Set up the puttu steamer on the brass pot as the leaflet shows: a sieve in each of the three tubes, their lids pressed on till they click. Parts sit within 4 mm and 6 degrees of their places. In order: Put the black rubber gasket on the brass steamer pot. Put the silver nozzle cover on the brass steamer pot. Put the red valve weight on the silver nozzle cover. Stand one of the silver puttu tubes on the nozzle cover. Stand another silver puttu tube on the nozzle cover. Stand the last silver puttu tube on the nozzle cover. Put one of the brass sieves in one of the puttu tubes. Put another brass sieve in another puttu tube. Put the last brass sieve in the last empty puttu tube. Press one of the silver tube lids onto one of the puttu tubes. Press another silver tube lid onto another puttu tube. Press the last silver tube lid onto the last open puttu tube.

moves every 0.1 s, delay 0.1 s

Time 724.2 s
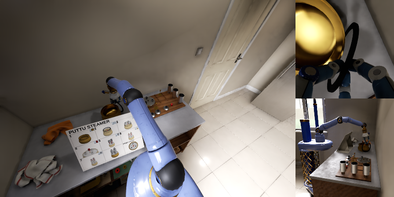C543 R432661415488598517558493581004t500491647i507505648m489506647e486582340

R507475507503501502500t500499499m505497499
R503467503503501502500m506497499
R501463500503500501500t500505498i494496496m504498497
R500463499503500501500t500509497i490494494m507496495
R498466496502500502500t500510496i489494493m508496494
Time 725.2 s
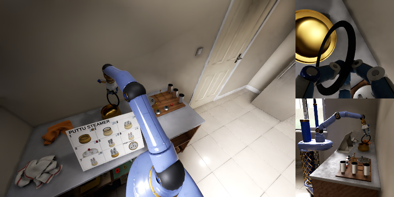C543 R431634413483596524560490580000t500493646i505503647m493504646e490569333

R495500492
R498500497499500500500
hold
hold
R493501491500502500500
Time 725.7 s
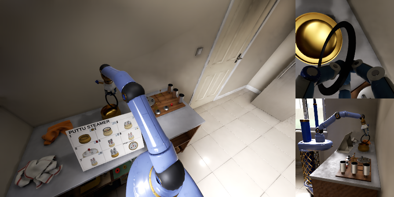C543 R429634410484596522560492580000t500493647i505503647m493504646e489568331

R487501482500506500500e496493491
R483501478500507500500
R483501478500507500500
R483502478500508500500
R484502479500507500500
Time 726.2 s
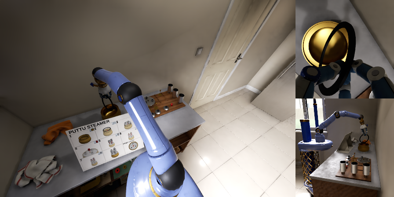C543 R422635401486596524568492573000t500493647i505503647m493504646e486565327

R485503481500506500500
R488506484500505500500
R492510489500503500500
R496511495
R500512499499500500500
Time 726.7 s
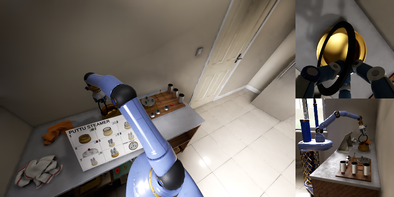C543 R415638393489596525574491566000t500493647i505503647m493504646e482564322

R503511503498500500500
R508510509498499499500
R512509514497498499500
R513510515496498498500
R513511515497499498500
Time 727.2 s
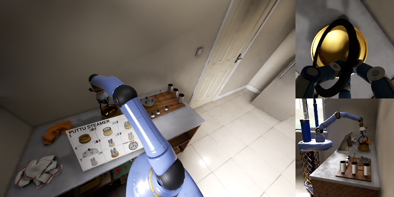C543 R419644397490597521573493568000t500493647i506504647m493504646e482567325

R513514514497499498500
R512514514497498499500
R511514513497498499500
R510514511497498499500
R506509506498499499500
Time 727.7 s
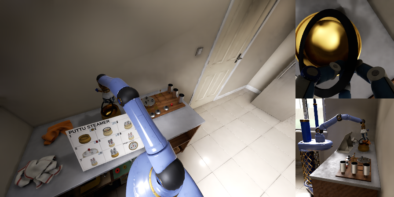C543 R426652403492599515571495571000t500493647i506504647m493504646e483575332

hold
hold
hold
hold
R504505505500499500500
R509511509499498499500
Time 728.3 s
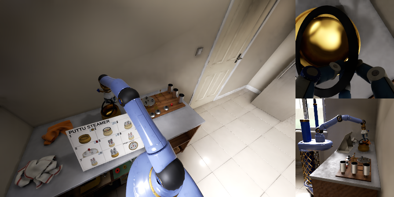C543 R427653404493599513570496571000t500493647i506504647m493504646e483577334

R510514511498498499500
R508515510498498499500
R506515509498498499500
R505516509498498499500
R505516509499498499500
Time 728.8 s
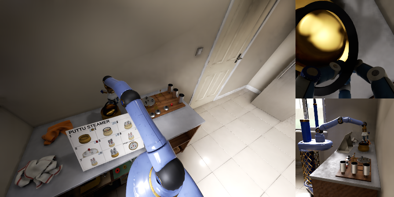C543 R431661409494599510567497574000t500493647i505504647m493504646e483585339

R505515507499497499500m507496496
R503509504t500499498i498498497m500500498
R500503502500499500500t500484500i512507499m488507500
R500500500500499500500t500480500i522512500m480512501
R500500500500498500500t500478501i522512501m480511502
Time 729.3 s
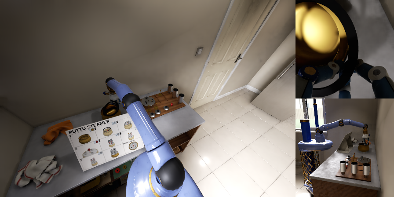C543 R433667412495600508565498576004t500489646i507504646m491505645e483592342

Rm487507501
R500500500500499500500t500493500m494503500
hold
hold
hold
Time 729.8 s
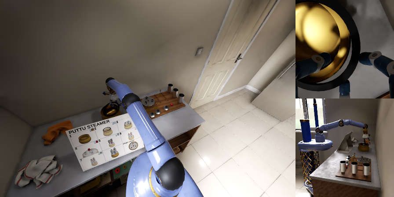C543 R433667412495600507563498578050t500467647i529516647m472516647e483592342

hold
R500499500500499500500t500495500i504503500m495503500
Rt500491500i508505500m492505500
hold
hold
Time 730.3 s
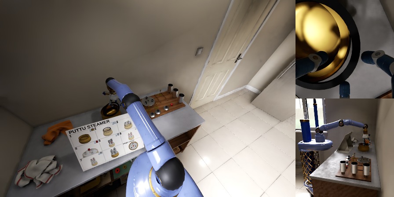C543 R433667412495600507562498578062t500461647i534519647m466519647e483592342

hold
hold
R499492498499502499500
R497485496499503499500
R496492494498503499500
R496503494498501499500
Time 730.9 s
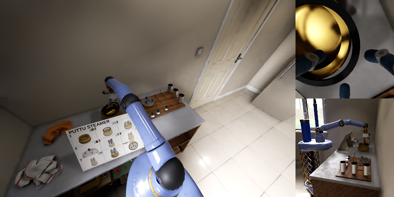C543 R432664412496600507564498577068t500458647i537521647m464521647e482592341

R496510496498500499500
R497510497499500499500
R498508496499500499500
R497503495499500499500
R495501494
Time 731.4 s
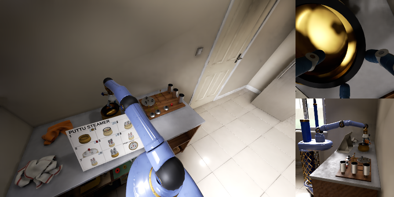C543 R430667409498600504565499576069t500458647i537521647m464521647e480596341

R495500494499500500500
R497500496
R499499499
R501495501
R502492501501500500500
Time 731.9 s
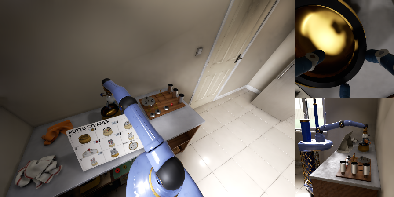C543 R428667407498600503565499576069t500458647i537521647m464521647e479596341

R502494501
hold
hold
hold
R500504502
